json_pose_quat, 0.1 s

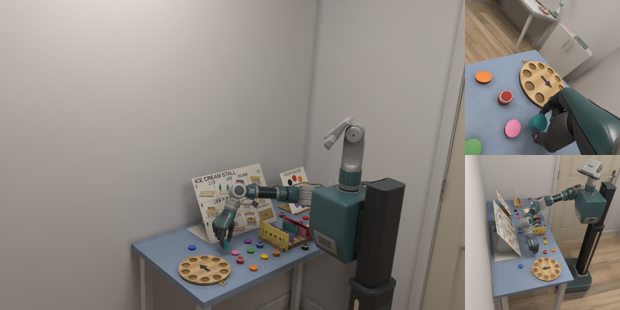R 476 222 53, -1 -1 -100, -40 92 0, 15, tips 15 25 124, 16 67 125, 7 43 68, -10 40 60, -21 39 54. Base. Camera -872 1117 910, 79 -54 -28, -55 -83 4
{"arm": {"position": [0.476, 0.222, 0.053], "rotation": [0.004, 0.203, -0.979, 0.002], "gripper": 0.015, "thumb": [0.015, 0.025, 0.124], "index": [0.016, 0.067, 0.125], "middle": [0.007, 0.043, 0.068], "ring": [-0.010, 0.040, 0.060], "little": [-0.021, 0.039, 0.054]}, "base": [0.000, 0.000, 0.000]}

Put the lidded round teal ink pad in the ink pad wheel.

{"arm": {"position": [0.437, 0.253, 0.063], "gripper": 0.000, "thumb": [0.016, 0.038, 0.120], "index": [0.017, 0.054, 0.122], "middle": [0.007, 0.043, 0.065], "ring": [-0.010, 0.041, 0.057], "little": [-0.021, 0.040, 0.052]}}
